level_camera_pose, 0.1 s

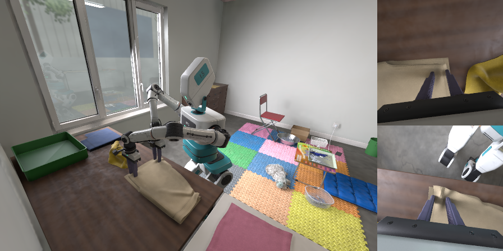R -204 701 939, 0 100 0, 79 0 -61, 35. L -327 701 785, 0 100 0, -79 0 61, 36. Base. Camera 1478, 1 41 91, 100 -3 0
R449675485500600500579500439035 L418675446500600500421500561036 B500500500

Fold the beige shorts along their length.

R450677485500600500579500439033 L419676446500600500421500561031
